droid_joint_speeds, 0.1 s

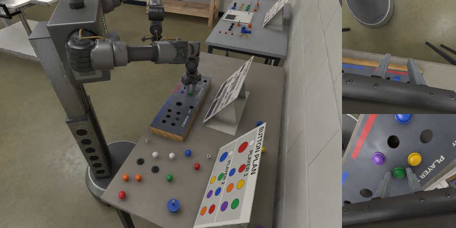R joints 82 -6 -114 57 -66 5 50, 567 -17 77, 0 0 -100, 96 28 0, 34. L joints 101 25 -114 129 -69 -4 -27, 402 181 202, 0 1 -100, 61 79 1, 40. Torso joints 882. Base. Camera 251 -1011 907, 13 70 -70, 98 -20 -1

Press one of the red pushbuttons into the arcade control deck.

[0.18, 0.37, 0.20, 0.80, -0.16, -0.20, 0.43, 0.67, 0.01, -0.01, 0.00, 0.01, 0.00, 0.00, 0.02, 0.64, -0.002, 0.000, 0.000, 0.00]
